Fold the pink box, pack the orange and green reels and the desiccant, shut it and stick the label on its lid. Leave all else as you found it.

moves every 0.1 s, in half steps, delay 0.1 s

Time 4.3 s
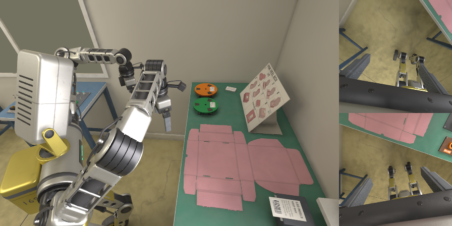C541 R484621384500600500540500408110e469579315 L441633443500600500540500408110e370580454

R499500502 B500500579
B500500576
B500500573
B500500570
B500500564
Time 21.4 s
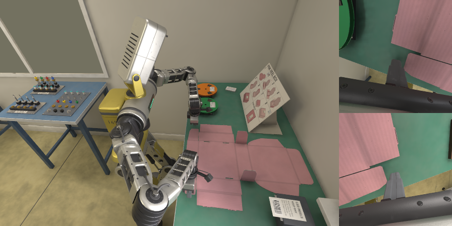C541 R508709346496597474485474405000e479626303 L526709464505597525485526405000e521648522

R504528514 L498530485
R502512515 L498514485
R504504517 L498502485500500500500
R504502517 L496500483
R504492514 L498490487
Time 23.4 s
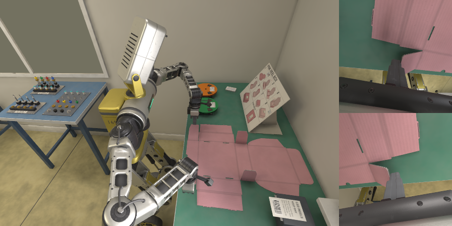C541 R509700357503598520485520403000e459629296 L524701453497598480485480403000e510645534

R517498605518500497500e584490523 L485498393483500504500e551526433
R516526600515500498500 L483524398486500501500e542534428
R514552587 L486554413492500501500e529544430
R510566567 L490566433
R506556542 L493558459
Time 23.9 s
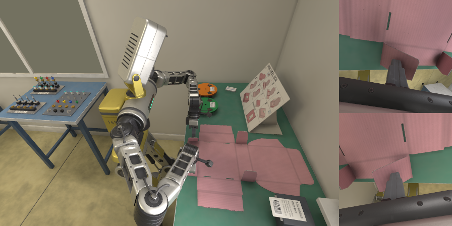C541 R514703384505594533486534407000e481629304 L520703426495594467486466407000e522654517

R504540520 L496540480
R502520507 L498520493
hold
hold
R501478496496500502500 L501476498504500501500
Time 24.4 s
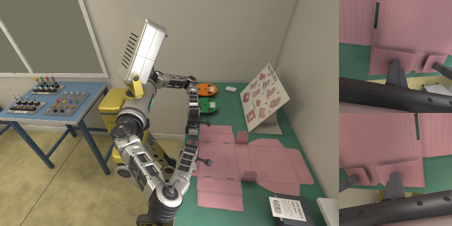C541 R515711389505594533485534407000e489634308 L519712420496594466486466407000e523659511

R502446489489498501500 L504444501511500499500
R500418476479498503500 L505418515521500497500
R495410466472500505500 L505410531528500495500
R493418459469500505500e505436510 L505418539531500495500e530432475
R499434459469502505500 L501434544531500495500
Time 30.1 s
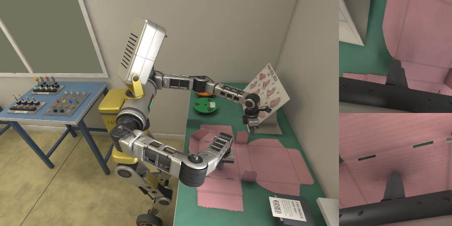C541 R551714384500600500401500515000e511631331 L601695423516598487485490402000e535640473

L504502498
hold
hold
R502522501 L497506500
L489510501
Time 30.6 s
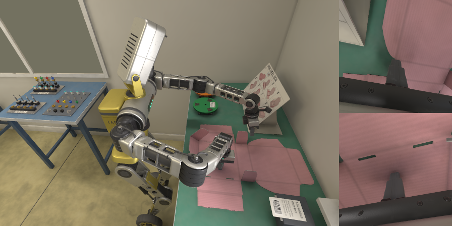C541 R551714384500600500401500515000e511631331 L601695423516598487485490402000e535640473

L480504504e503500530
L475490504500500503500e501494535
L466484505e503490540
L461484505500502503500e501494541
L454488507
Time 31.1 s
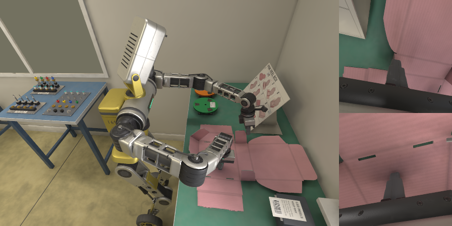C541 R551714384500600500401500515000e511631331 L595693424516598487485490402000e536639481

L445494508500500506500
L440504508
L438512507500500506500
L441520507502500507500
L444528506
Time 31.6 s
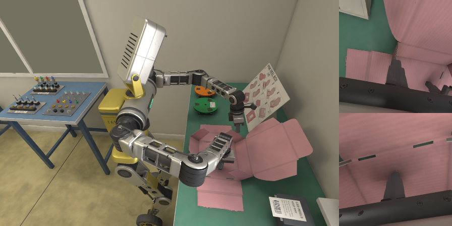C541 R551714384500600500401500515000e511631331 L580691425514598487485489402000e534640493

L452534506500502506500
R502520501502500501540 L461538505
R497494497502500501540 L473536503e495510512
R488458492500500503540 L485532502
R473428492501500498536 L496522502
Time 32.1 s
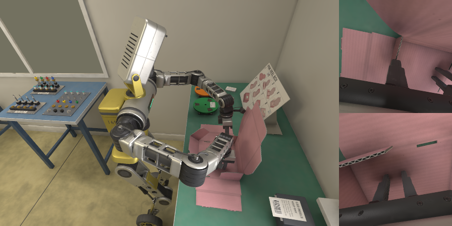C541 R551713384499600500401499515040e511630331 L567697427511599487484489402000e532644500

R453422493 L502516501
R440428490
R437430484499500502500
R432434477e455456460
R429440469
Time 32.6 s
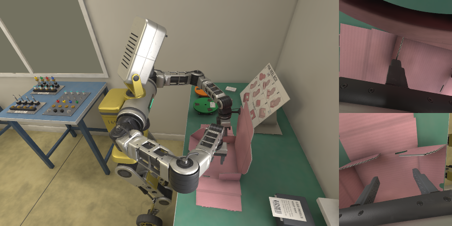C541 R538693381501600500401501516076e502619321 L566698427510599487485489402000e532644500

R442474465
R465512464
R497530473
R526528486
R529520494
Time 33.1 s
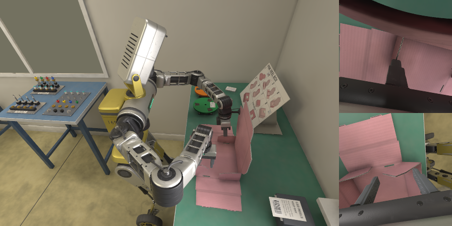C541 R526689372500600500401500516076e492617311 L566699427510599488485489402000e532644500

hold
hold
hold
R525506498
R549510495
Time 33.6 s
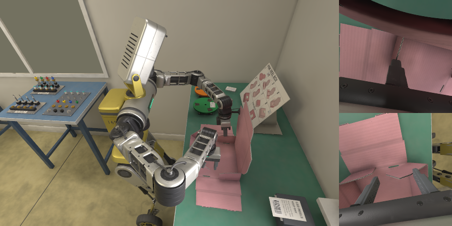C541 R529691372500600500401500515076e493618312 L566699427510599488485489402000e532644500

R556516494
R553520494
R546524496
R540526497 L507504501
R530532497 L507480501
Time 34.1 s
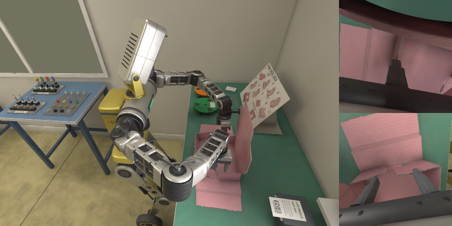C541 R542695370499600500401499515076e499621317 L566699427510599488485489402000e532644500

R520534499 L506456505501500498500
R507524498 L502460537509500502500
R505524497 L502484574516498503500
L495508591520498504500
L486520592520500504500e481490552
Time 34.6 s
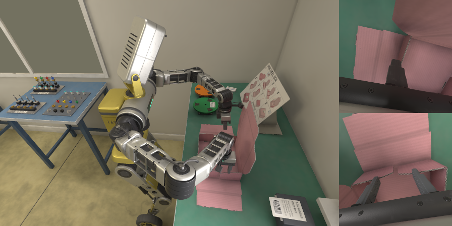C541 R546698370500600500401500515073e501623319 L566691436510599494485495401000e531640504

L480526589520500504500
L479526588520500504500
L480532586522500506500
L483540580520500504500
L487560558520498504500
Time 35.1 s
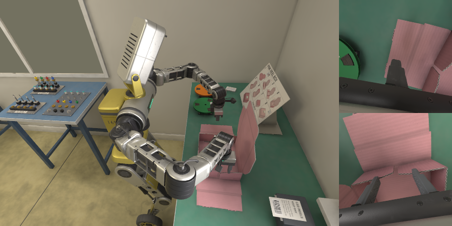C541 R546698370501600500401501515073e501623319 L560697461507599513485514402000e525640518

L495576533520498504500
L499568510513500503500
L501548496
L502528489
L500514484
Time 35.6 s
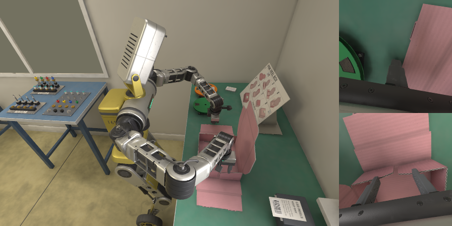C541 R546698371501600500401501515073e501623318 L558713469504597526485526404000e524646518

L502508480
L500506476
hold
hold
L500506484
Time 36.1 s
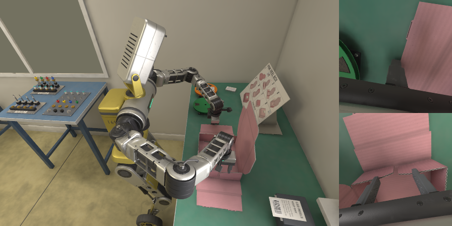C541 R546698371501600500401501515073e501623319 L558714468504596527486528405000e525647516

hold
L500504484
L503496484e503488500
L506484484494504500500e505484497
L507464480
L502452473
L500450460492502501500
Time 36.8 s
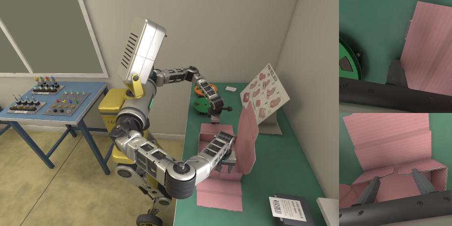C541 R547698371501600500401501516073e501623319 L558710467504596527485527405000e526644516

L499460456485502502500
L504492493479500503500
L512526532473500503500
L512556537472500505500
L507566522472500505500
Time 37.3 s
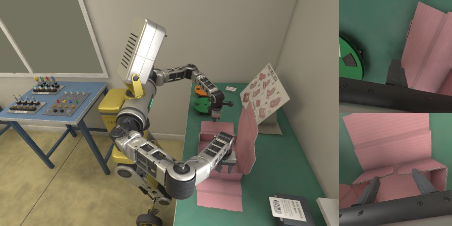C541 R547698371501600500401501516073e501623319 L558705466502599514484514402000e523643521

L503546500476500503500
L502514486480500504500
L500482473483500504500
L498458466486500501500
L494446449487500502500
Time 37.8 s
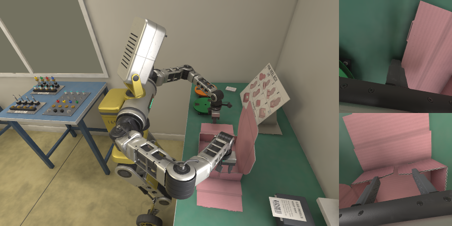C541 R547698370501600500401501515073e501623319 L558713466499600494484493402000e517647527

L490444435490500502515e520484480
L492444440493500502500e521482479
L493448457496500502526e517480483
L495450463494500495500
L496458456491498489526
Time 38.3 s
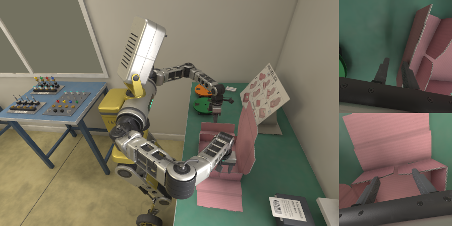C541 R547698371501600500401501515073e501623319 L556697455498599486484486402039e521642524

L494474449485496487500
L494488444480496483511
L492502440479496482500
L492512437478496483496
L490520438480494483500
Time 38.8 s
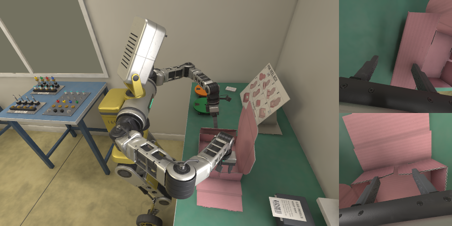C541 R547698371501600500401501515073e501623319 L554690441513595472484474405076e521642524

L492524442487494481493
L494526452499494480500
L496528465509494478497
L499534480517494478500
L502540491523494477490e520512456
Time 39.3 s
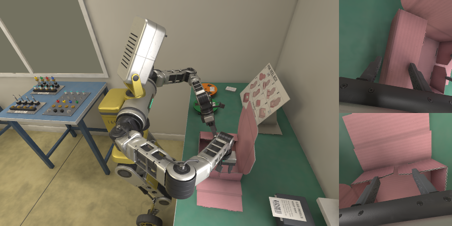C541 R547698371501600500401501515073e501623319 L552695427533588466484469406062e523649517

L503546500525496477500
L505548504528498477484
L505548510526498480500
L505560518527498484490
L512538516526498486494
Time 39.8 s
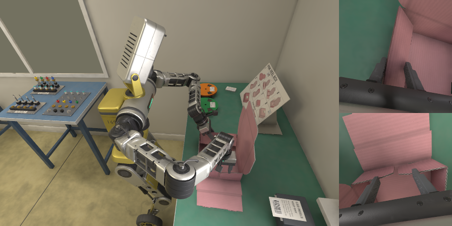C541 R547698370501600500401501516073e501623319 L551705426553583484483492402037e527653507

L511512515526500488475
L510504516522500496500
L508502509515498498500
L508502507511498499500
L509502505508498499500
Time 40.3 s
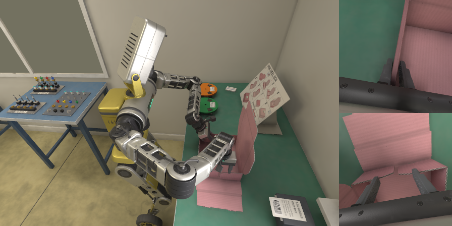C541 R547698370501600500401501516073e501623319 L552709429560580498483510402016e529655501

L507502504507498498494
L507502504
hold
hold
hold
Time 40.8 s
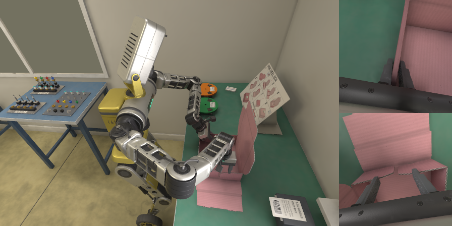C541 R547698370501600500401501516073e501623319 L552709429560580498482511402015e529655501

hold
hold
hold
hold
hold
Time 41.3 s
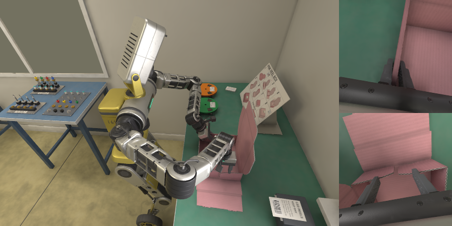C541 R547698370501600500401501516073e501623319 L552709429560580499482512402014e529655501

hold
L508516499e505498488
L511530499
L511538499
R500518497 L508546499
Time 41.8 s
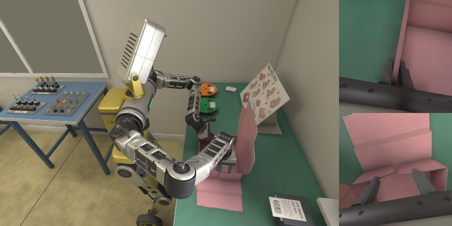C541 R547698370501600500401501516073e501623319 L552709429561579498483511402014e529655501

R500494497e497486500 L508546499
R498468496500496503500e491476495 L510544501506500500500
R496458486500484503500 L511540499
R490470472498470506493 L511538499505500497510
R489488461496464507500 L511538499505500497503
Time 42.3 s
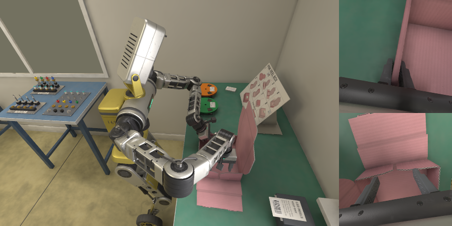C541 R546692369500600500401500510076e499619318 L552711430559581499483511402015e529655500

R489498458495464506480 L513536498505500494503
R489504458495464506500
R492508458496464507481
R493512457496464507500
R494514458496464507480
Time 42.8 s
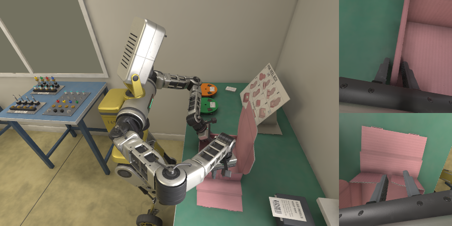C541 R541691358495600494403494476030e494619313 L552711429558582499481513403028e529655500

R493514459496462507500
R494514458495464506490
R495516461495464506500
R495516461496464507500
R494516458496464507500e485500490 L513534501
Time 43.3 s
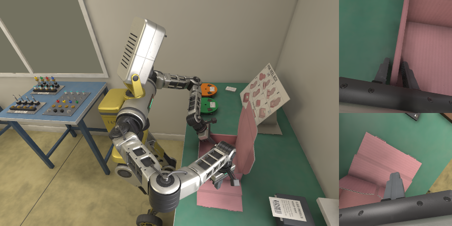C541 R539694347493599488418488445000e490621309 L552711429558582499481513403028e529655500

R494516458498464506500e481498488
R496516462496462505500 L513528501
R495518463495464506500 L513524501
R496520465496464507500 L513522501
R496526468496464507500
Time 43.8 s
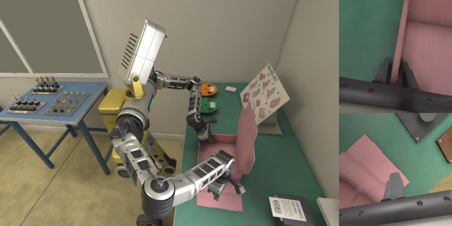C541 R536698337493598482442481421000e485622306 L552711429558582499481513403028e529655500

R500532473495464506500 L511524499501496493500
R500538482495464506500
R504542490498464506500 L511524499
R504544495498466506500
R504542501497478503500
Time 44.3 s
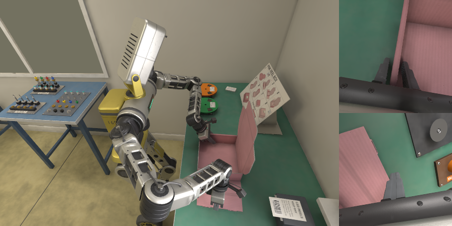C541 R535706331495597476474475407000e484625305 L552711429558581499481513403028e529655500

R505540504
R505528510
R507514514
R505504515
R505504515
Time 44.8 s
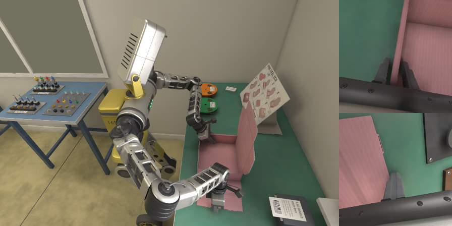C541 R536714332496596474484474405000e488628307 L552711429559581499481513403028e529655500

R504504514
hold
hold
R504492511e503490503
R505480512
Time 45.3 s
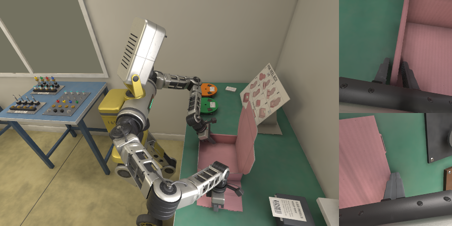C541 R536714333496596473483472405000e489628308 L552711429559581499481513403028e529655500

R505466518
R507456525
R510452538511498499500
R510460540517498499500
R503494503521500497500
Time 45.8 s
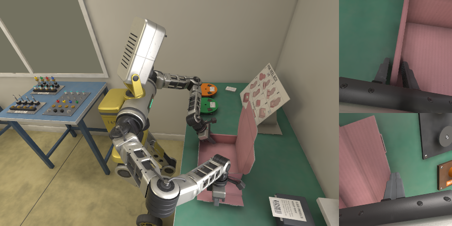C541 R536704336496597474484474405000e488623308 L552711429559581499481513403028e529655500

R498530463525500496500
R496558456528500495500
R498568475527500497500
R501548498524500497500
R507516514520500496500
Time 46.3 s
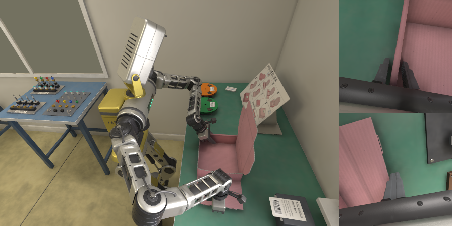C541 R535712331499600496483496401000e478628302 L552711429559581499481513403028e529655500

R507482525515500498500
R506458532514500499500
R510446549514500499500e503478503
R511446560511498499515e513480506
R511446555e513484506
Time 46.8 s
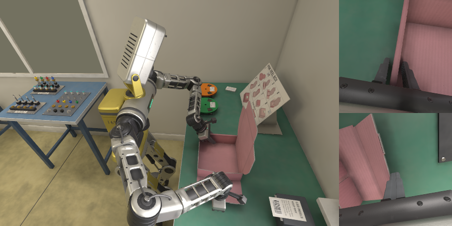C541 R537706338502599511483511402000e476627301 L552711429559581499481513403028e529655500

R507448538503500500540e509484505
R507452535504502495500e497482500
R508460542508502488525
R510472549510502482500
R512488553514504478512
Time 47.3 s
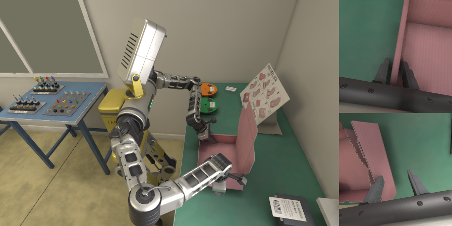C541 R539692350508598516483517403064e476623302 L552711429558581499481513403028e529655500

R512504556515504476500
R512514559513506477496
R512520559510506477500
R512524556506506478492
R510526546497506482500
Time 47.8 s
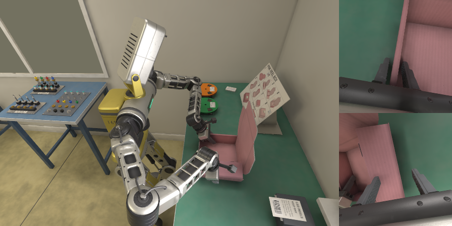C541 R541691365531592526484532406072e475625301 L552711429559581499481513403028e529655500

R508528534486506482497
R505534518476506485500
R503540505471504485490e550510528
R504546498469504486500
R502548494468504488484
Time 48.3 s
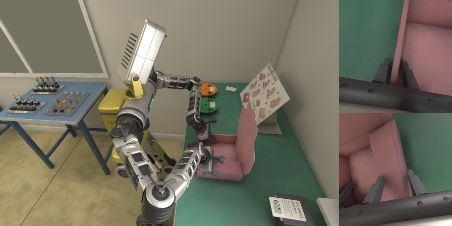C541 R543698374548587512484522404052e486628306 L552711429559581500481513403028e529655500

R502548489470502489500
R500546484471500491492
R504530480470500495493
R506516478472502499482
R506506478477502501500
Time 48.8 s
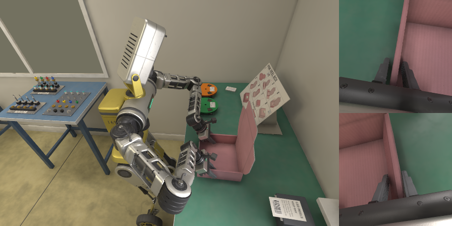C541 R542708373558581489485498401030e497634314 L552711429559581499481513403028e529655500

R506506478483502504500
hold
hold
R506508490489504504500
hold
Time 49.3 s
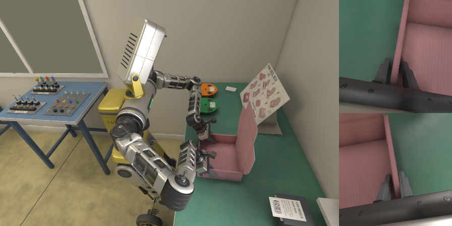C541 R542707371558580484485491402016e498634315 L552711429559581500481513403028e529655500

R507508492490504502494
hold
R507508492
R507508492492502503500
hold
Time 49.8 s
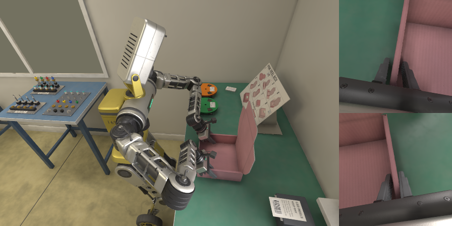C541 R542707371558580482484489402015e499634316 L552711429559581500481513403028e529655500

hold
R507522495 L508494499495496496500
R507536495 L507460498490494496500
R504542495 L508422497487496497500e507466517
R503542497 L503406497489500498500e508454518
